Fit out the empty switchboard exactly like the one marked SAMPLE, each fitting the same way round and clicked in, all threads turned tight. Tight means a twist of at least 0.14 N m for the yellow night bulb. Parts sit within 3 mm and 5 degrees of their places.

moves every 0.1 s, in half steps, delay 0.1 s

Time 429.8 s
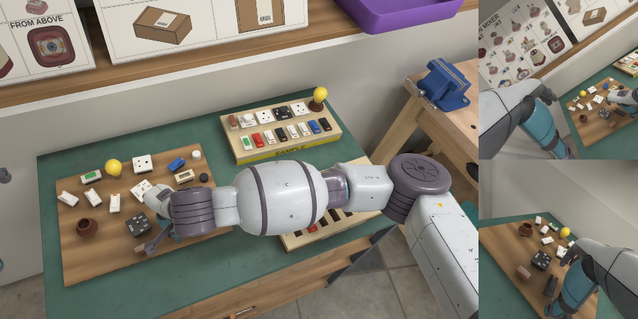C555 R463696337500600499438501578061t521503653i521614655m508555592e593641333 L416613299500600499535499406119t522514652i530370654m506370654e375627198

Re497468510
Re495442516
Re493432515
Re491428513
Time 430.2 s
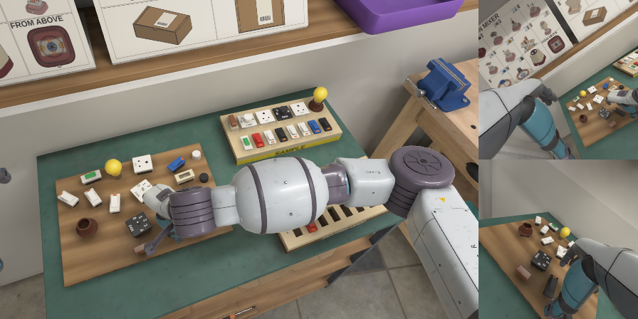C555 R462696337500600500438500578061t521503653i521614655m508555592e593635335 L416613299500600499535499406119t522514652i530370654m506370654e375627198

Re489428511
Re487428509
Re485428507
Re484430505
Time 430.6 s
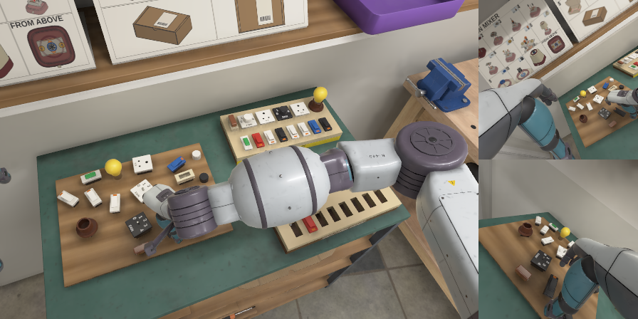C555 R462696337500600500438500578061t521503653i521614655m508555592e591619337 L416613299500600499535499406119t522514652i530370654m506370654e375627198

Re480430500
R502500500e478428498
Re474426496
Re470430493
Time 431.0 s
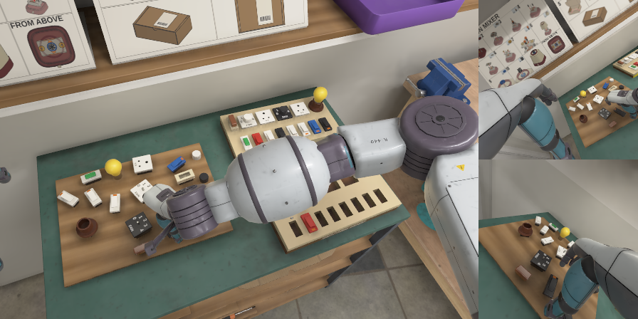C555 R462696337500600500438500578061t521503653i521614655m508555592e586604338 L416612299500600499535499406119t522514652i530370654m506370654e375627198

Re469430491
R500498502e469436489
Re484468495
hold
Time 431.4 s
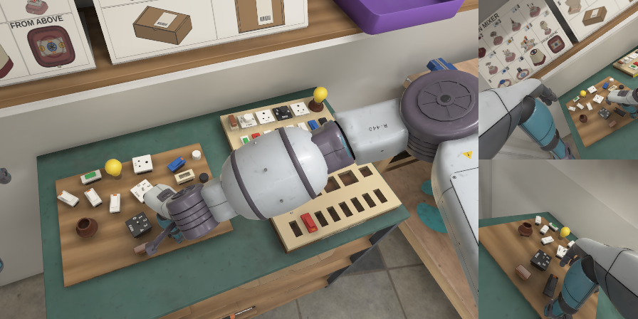C555 R463696337500600499438500578061t521503653i521614655m508555592e580590336 L416613299501600499535499406119t522514652i530370654m506370654e375627198

R502504500498500498500
hold
R500500500
hold
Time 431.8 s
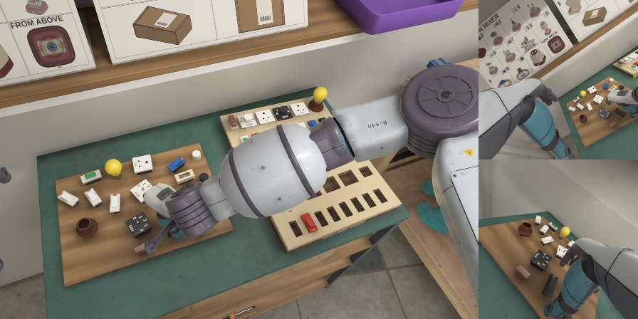C555 R463696337501600499438501578061t521503653i521614655m508555592e580588336 L416613299500600499535499406119t522514652i530370654m506370654e375627198

Re490480495
Re479460490
Re471446485
Re475460488
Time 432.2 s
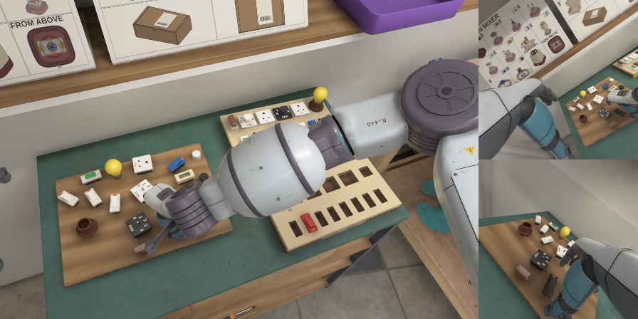C555 R463696337501600499438501578061t521503653i521614655m508555592e578584335 L416613299500600499535499406119t522514652i530370654m506370654e375627198

hold
hold
hold
hold
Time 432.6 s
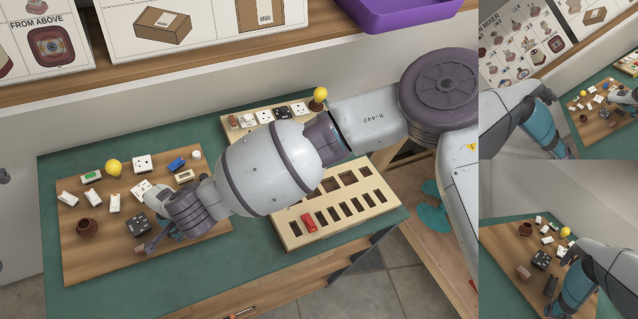C555 R462696337501600499438501578061t521503653i521614655m508555592e575579333 L416613299501600499535499406119t522514652i530370654m506370654e375627198

hold
R500492500500502500500
R498484504500506500500
R491482513500520500500
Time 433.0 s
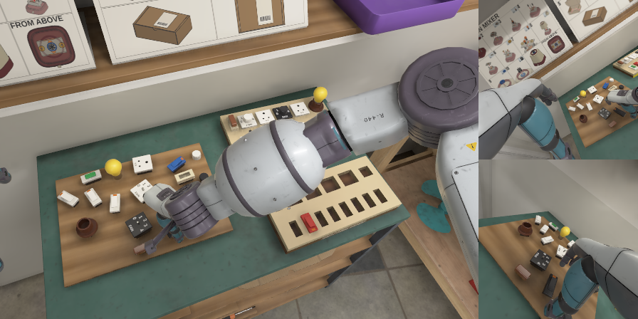C555 R463696337501600499438501579061t521503653i521614655m508555592e575579333 L416613299500600499535499406119t522514652i530370654m506370654e375627198

R482488522502534500500
R471494533502552500500e454532500
R462498541502566500500e453576508
R462502547500574500500e440584502
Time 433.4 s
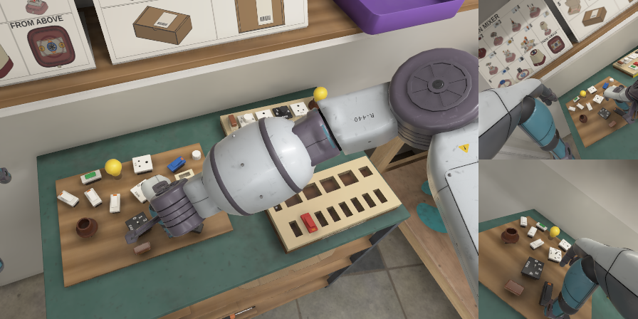C555 R459692342500600499459501591061t521503653i521614655m508555592e569581333 L416613299500600499535499406119t522514652i530370654m506370654e375627198

R463502549502578498500e417560488
R461498549504578498500e404540477
R460502545502578498500e400540471
R460500547502576498500e397540464
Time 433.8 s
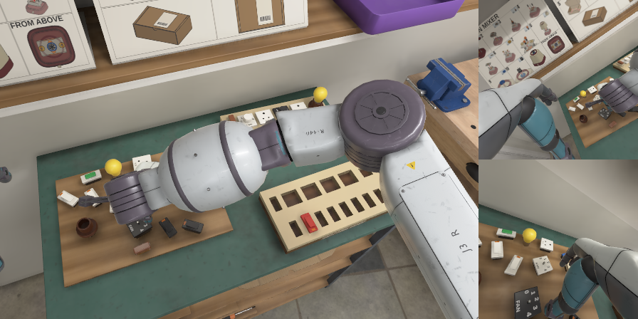C555 R451693352499600499514501599061t521503653i521614655m508555592e554595331 L416613299500600499535499406119t522514652i530370654m506370654e375627198

R462502547504572498500e403556461
R468508537504560498500e423578467
R477512528502546498500e444580471
R489516515502528498500e466562479
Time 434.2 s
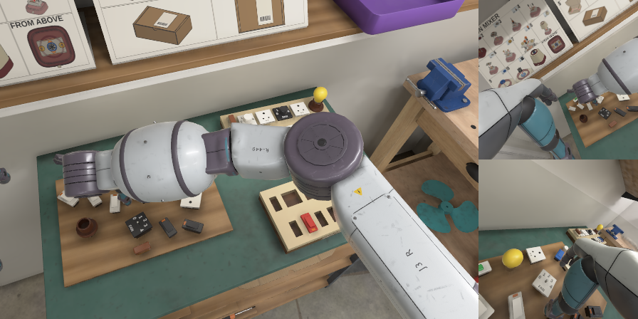C555 R443693362499600500561500579061t521503653i521614655m508555592e536607324 L415613299500600499535499406119t522514652i530370654m506370654e375627198

R495510508e485536489
R500508502502502500500e498524498
Re502518500
hold
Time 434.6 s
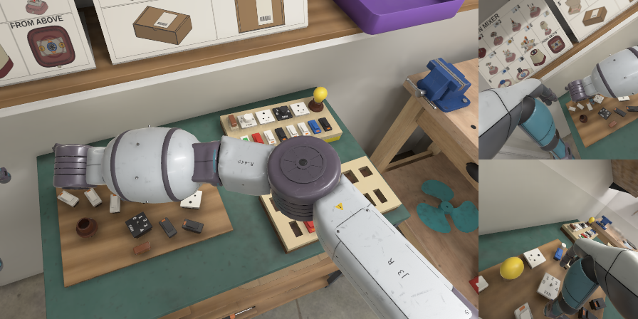C555 R442695364500600500571500571061t521503653i521614655m508555592e531616321 L416613299500600499535499406119t522514652i530370654m506370654e375627198

hold
hold
hold
R498520500t500501500e496526498
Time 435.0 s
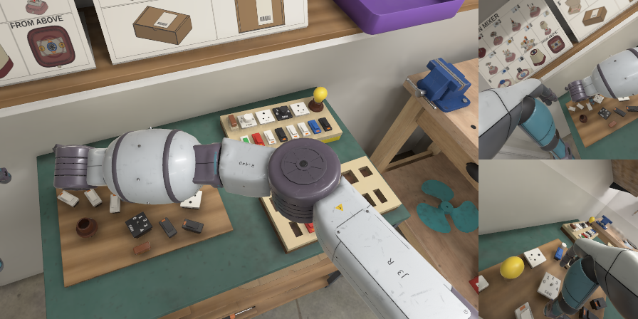C555 R442696364500600500571500571061t521503653i521614655m508555592e531618321 L416613299501600499535499406119t522514652i530370654m506370654e375627198

R496538502t500505500i500496500e495548491
R496546502t500508500i500493500e493544491
R496532504t500510500i500490500e495522493
R500522500t500511500i500489500
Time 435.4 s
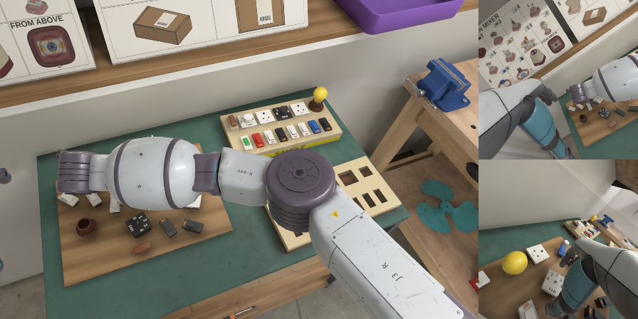C555 R442701364500600500571500571057t522505653i521611655m508555592e531624320 L416613299500600499535499406119t522514652i530370654m506370654e375627198

R500508500t500510500i500489500
R500504500t500510500i501490500
Rt500509500i500495500
Rt500502500i501494500
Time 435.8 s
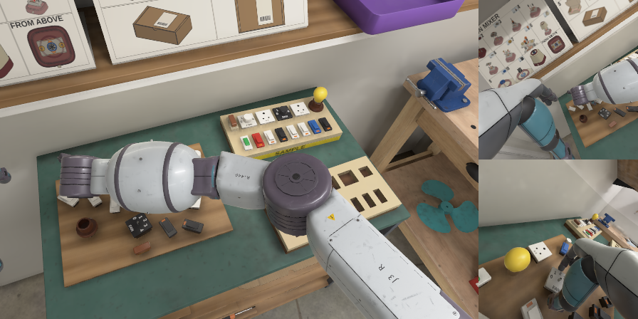C555 R441705364500600500571500571036t522520653i521597655m508555592e530626319 L416613299500600499535499406119t522514652i530370654m506370654e375627198

R500500500t500498500i500498500
Rt500508498i501488498m500500499
Rt502522496i503478496m500499496
Rt502531493i504471493
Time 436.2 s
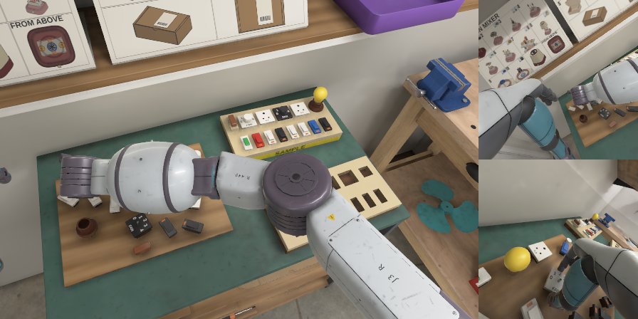C555 R441705365500600500571500571033t521521653i522594655m508555592e530626320 L416613299501600499535499406119t522514652i530370654m506370654e375627198

R500498500t502529493i504472493m500500496
R502488500t502531493i504471493m500500496
R508474499500498500500t502528494i504472493m500500496
R528456499500492500500t502526494i504474494m500500496
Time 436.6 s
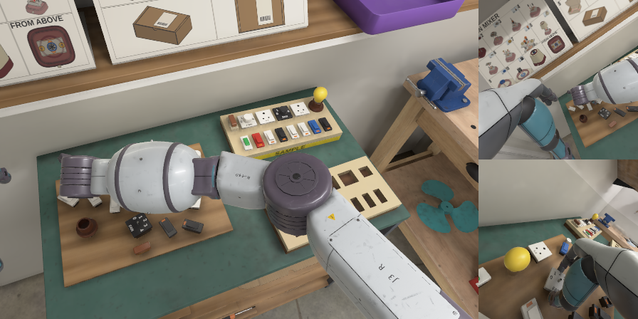C555 R441704364500600500571500571029t521523653i522591654m508554587e530626320 L416613299501600499535499406119t522514652i530370654m506370654e375627198

R550442499500484500500t502524495i503477495m500500496e572450543
R582436500500474500500t502521496i503479496m500500496e609438556
R607442496498466500500t502520496i503480496m500500496
R625462495496462500500t502519497i503481497m500501497
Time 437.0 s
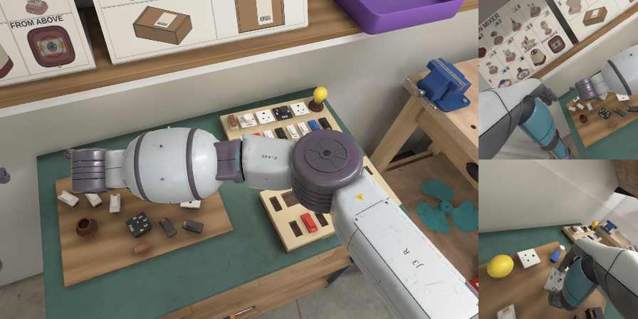C555 R448694364500600501564499577029t521523653i522591655m509554582e545616328 L415613299501600499535499406119t522514652i530370654m506370654e375627198

R629478496498460498500t501518497i502482497
R629492494498460498500t501517497m500502499
R627498494496460500500i502483497e663486513
R627500494496460500500t501515498i502485497e669500501
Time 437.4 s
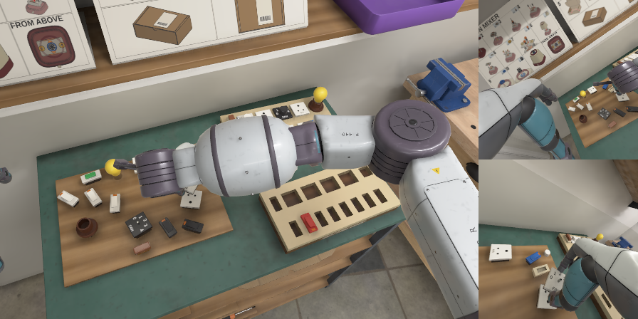C555 R478687363500600502537498593030t521523653i522592655m509555579e579607337 L416613299501600500535499406119t522514652i530370654m506370654e375627198

R629500494498460500500
R631502494498460500500t501514498i502486497
R629498496498460500500t502516497
R629500494498460500500t502518497i502485497
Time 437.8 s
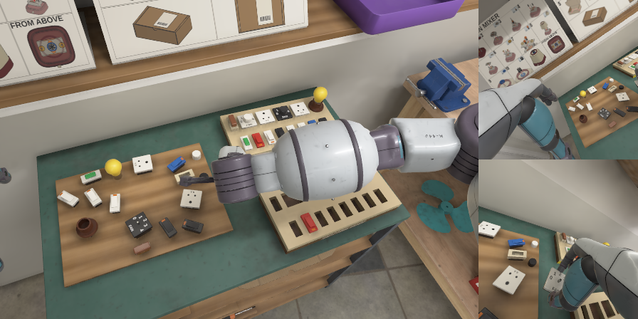C555 R502687361500600501511499599031t521522653i522591655m509556578e615606335 L416613299501600500535499406119t522514652i530370654m506370654e375627198

R627502494498460500500t502520496i503482496
R625508495498462500500t501523496i503478496
R617514497498464500500t502523495i503477495e638496422
R593520496498472500500t502524495
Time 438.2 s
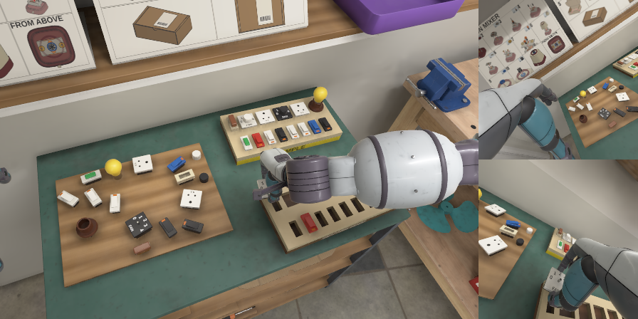C555 R532688360500600501478499598030t522523653i522591654m509556578e649606323 L416613299501600500535499406119t522514652i530370654m506370654e375627198

R564522498500480500500t502522495i503478495
R536522499500488500500t501521496
R514516499
R502508500i503479496
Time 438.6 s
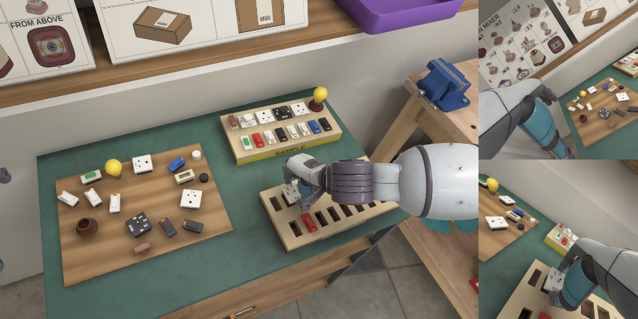C555 R547692359500600501463499593030t522523653i522592655m509556578e666607312 L416613299501600500535499406119t522514652i530370654m506370654e375627198

R500504500498500500500t502520496
Ri503480496
hold
hold
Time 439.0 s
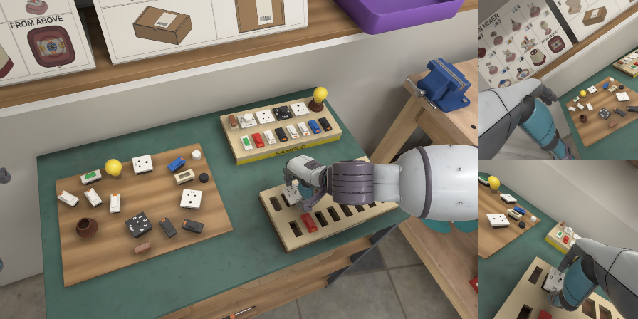C555 R547693359500600500462500593030t522523653i522592655m509556578e666607311 L416613299501600499535499406119t522514652i530370654m506370654e375627198

R500502502496500502500
R497504506489502505500
R495508508485502507500
R497508506487500507500
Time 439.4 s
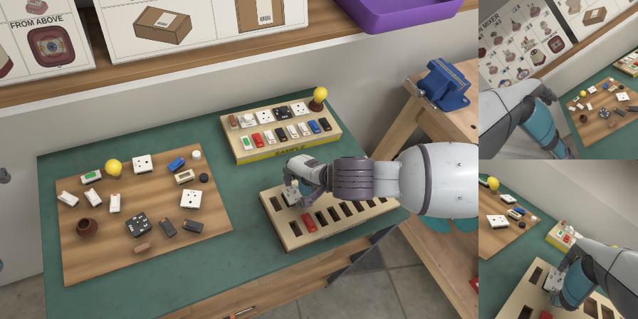C555 R547694359499600496463503593030t522523653i522592655m509556578e666607311 L416613299500600499535499406119t522514652i530370654m506370654e375627198

R502508504491500505500
R504508502
R502508502
R502506504
